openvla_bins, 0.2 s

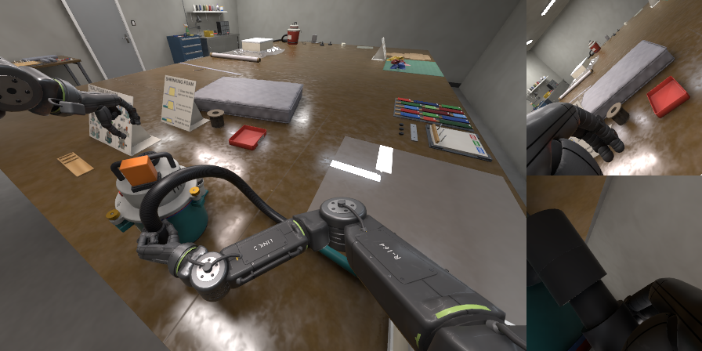R -258 122 427, -45 -67 59, -88 45 -16, 16, tips 19 24 103, 18 54 105, 6 51 105, -9 37 48, -19 35 43. L -344 -122 447, 5 53 85, -20 84 -51, 38, tips 12 -14 104, 20 -65 105, 5 -65 106, -8 -34 55, -18 -33 50. Base. Head 0 43. Camera 569, 0 -73 -68

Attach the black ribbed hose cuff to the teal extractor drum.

129 130 129 128 126 130 3 128 128 128 128 128 128 128 128 128 128 128 128 128 128 128 128 128 128 128 128 128 122 128 128 128 128 128 128 128 128 128 128 128 128 128 128 128 128 128 128 128 128
